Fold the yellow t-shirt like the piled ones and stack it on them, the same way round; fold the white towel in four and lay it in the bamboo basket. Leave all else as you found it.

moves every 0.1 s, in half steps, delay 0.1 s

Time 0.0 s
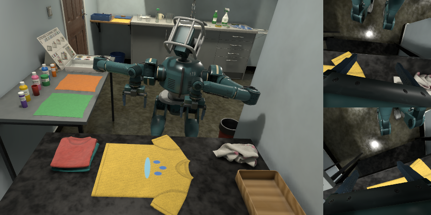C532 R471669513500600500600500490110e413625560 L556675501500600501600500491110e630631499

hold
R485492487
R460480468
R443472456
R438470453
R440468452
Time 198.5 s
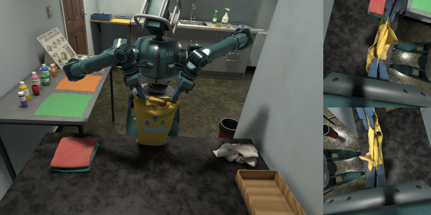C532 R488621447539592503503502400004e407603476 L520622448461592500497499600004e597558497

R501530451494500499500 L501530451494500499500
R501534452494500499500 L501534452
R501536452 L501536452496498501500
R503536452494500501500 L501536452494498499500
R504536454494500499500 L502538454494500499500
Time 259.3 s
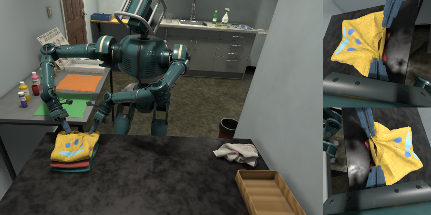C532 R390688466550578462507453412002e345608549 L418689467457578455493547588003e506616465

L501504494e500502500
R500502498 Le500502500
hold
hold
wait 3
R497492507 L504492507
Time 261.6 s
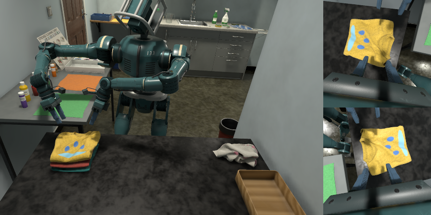C532 R385665461537592486508481402050e346604541 L424665464466592480493519598050e516602461

R496474482510502506500 L507474484512500497500
hold
R500500500500500500500
hold
R500502498500500500497 L502502500500500500497
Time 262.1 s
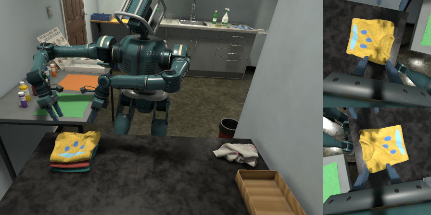C532 R385661459535593489507486401050e346603537 L425662462467593484493514599050e517601460

R489512496502500502500 L512512499503500497497
R476522493505500505497 L522522497505498497500
R469528491505500505500 L528528496507498496500
R469528491505500505500 L528528496507500496497
R470528493505500505500 L528528498507500496500
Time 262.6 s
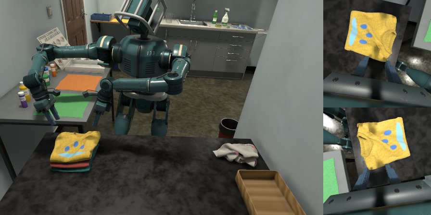C532 R379666457532594493508490401046e347604534 L430667461470595489492509599044e521603460

R470528493508500506497 L528528496505500497500
R476532493507500505500 L522532499505500497500
R483538496505500503500 L518538498505500497497
R485540497505500503500 L514540499508500498500
R485538495505500503497 L514540499508500498500
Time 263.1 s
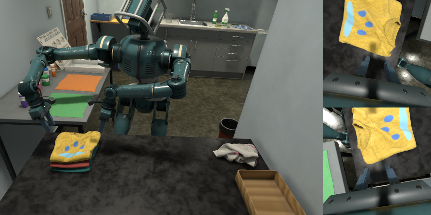C532 R373675456529596498508496400043e348607530 L436676461472596494493504600041e525609459

R485540495507502503500 L516538498506500499500
R487540497507502503500 L514538499506500499500
R491536498 L508536500
R498532498e504504491 L504534499
R500530500 L500530500
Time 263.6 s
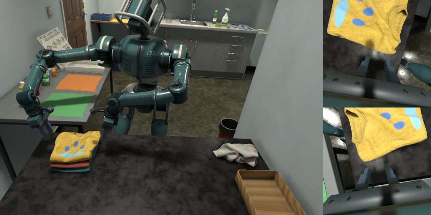C532 R370685456527596502508500400040e350609525 L439686461473596498493500600041e527614460

R500528500 L500530500
R500530500 L500530500
R500532500 L500530500
R500530500 L498530500
R500528500 L500530500
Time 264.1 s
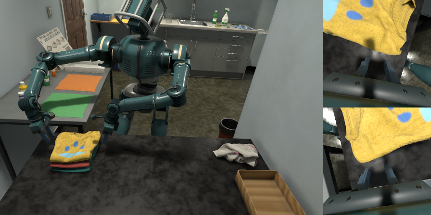C532 R370693456527596502508500400040e351612524 L438694461473596498493500600041e526619461

R500518500
L500506500
hold
hold
R508500500 L494500499
R515498501 L485500499
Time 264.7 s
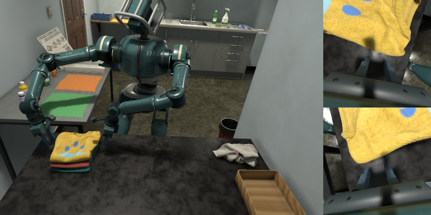C532 R370696456527596502508500400040e351613523 L438696461473596498493500600041e525620461

R519498502 L482498500
R517500504 L482498500
R517500504 L481500498
R517500502 L482500500
R515498501 L485498499
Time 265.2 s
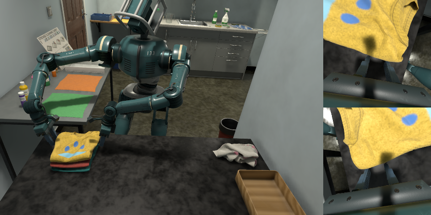C532 R375695456527596502508500400040e351613523 L434696461473596498493500600041e521621462

R513496501 L489496498
R509494502 L492494500500498502497
R506494501 L492494500
R508494500 L491494498500500500500
R510496500 L491494498
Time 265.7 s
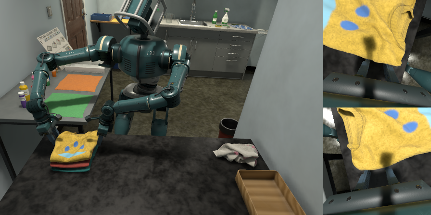C532 R378694456527596502507500400040e351612524 L431695461472596498492500600038e518620462

R509496502 L491496498
R509496502 L492498500
R508496500 L490498500
R510498500 L490496500500500500503
R510498500 L490496500
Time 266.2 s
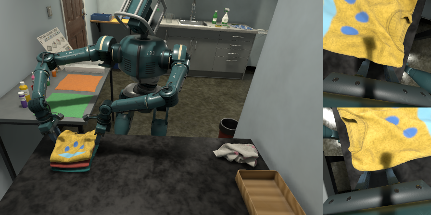C532 R380693456527596502507500400040e351612524 L428694460473596498492500600039e516620463

R511496502 L492496500500500500497
L494498499
L498500498
hold
hold
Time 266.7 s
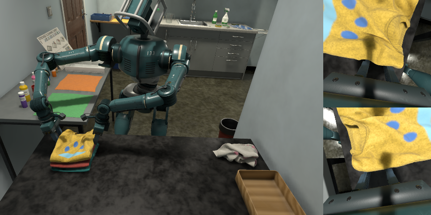C532 R382693457527596502508500400040e351612524 L427693460473596498492500600038e515620463

hold
L500500500500500500503
hold
hold
L500500500500500500497
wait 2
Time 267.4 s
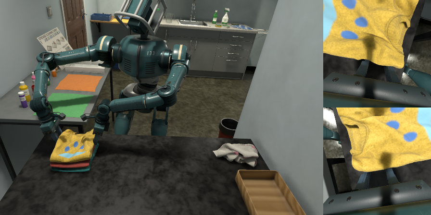C532 R382693457527596502507500400040e351612524 L427693460473596498492500600041e515620463

hold
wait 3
L500500500500500500503
hold
R496500499 L504500501
R489500498 L511500502500500500497
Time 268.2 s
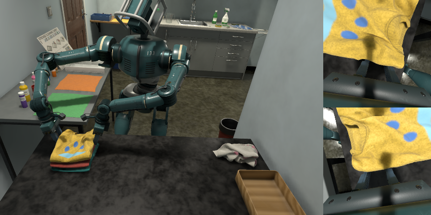C532 R382693457527596502508500400040e351612524 L427693460473596498492500600041e515620463

R483500498 L516500500
R481500498 L519500502
R481498498 L519498502
R483498498 L517498502
R483494498 L518494500
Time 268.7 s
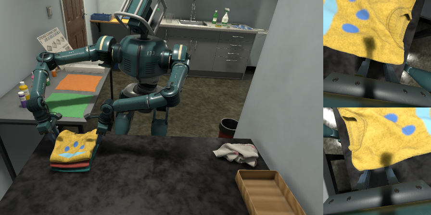C532 R377693456527596502508500400040e351612524 L431693461473596498492500600038e519620462

R485486497 L516486500500500500503
R485478497 L514478499
R485476497 L514476499
R489482496 L510482500
L506492499
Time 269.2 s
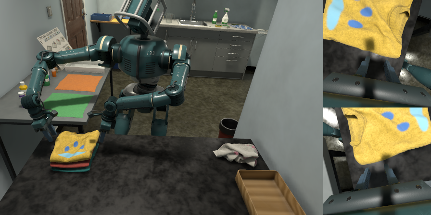C532 R373688456527596502507500400040e350611525 L436688460473596498492500600041e524617461

hold
R500500500
hold
R502504502 L498504502
R505512503 L495512503
R509520504 L490520502
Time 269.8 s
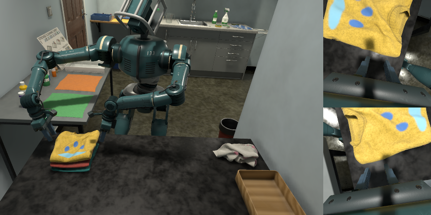C532 R374688456527596502507500400040e350611525 L435689461473596498492500600041e523617461

R510522506 L490522502
R510522506 L490522502
R509520504e502500498 L490520502
R511516504e502500498 L488514503
R513504501e501496496 L488506501
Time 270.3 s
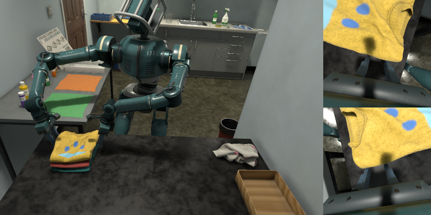C532 R376694457527596502507500400040e351612524 L433694461473596498492500600041e521620462

R515498503e500498500 L485498499
R515496501 L484496500
R513498503 L485496499500500500497
R513496501500500498500 L487498499500500500496
R510496500 L489496498498500502500
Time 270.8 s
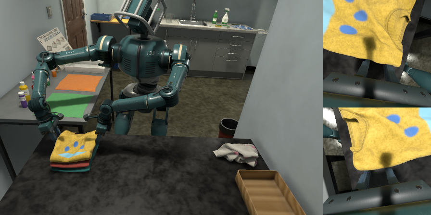C532 R380693457527596502508500400040e351612524 L429694461473596498492500600037e517620463

R510498500500500498500 L489496498498500502503
R511498502 L489498498
R511498502502500498500 L489498498500500502500
R510498500501500496500 L490498500
R512498499 L490498500499500504500
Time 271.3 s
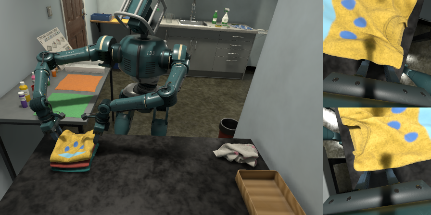C532 R382693457529596502507500400040e351612524 L426693461471596498492500600040e515620463

R511498502501500496500 L489498498499500506500
R511498502501500494500 L489498498499500506500
R511498502501500494500 L489498498499500506500
R511498502501500494500 L488500501499500506500
R508498500 L492500500
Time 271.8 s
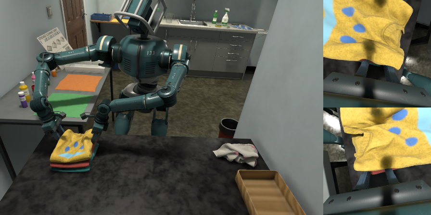C532 R385692458533594503508500400040e351612524 L424693460467594497492500600040e515621464

R504500501
hold
L498500500
hold
hold
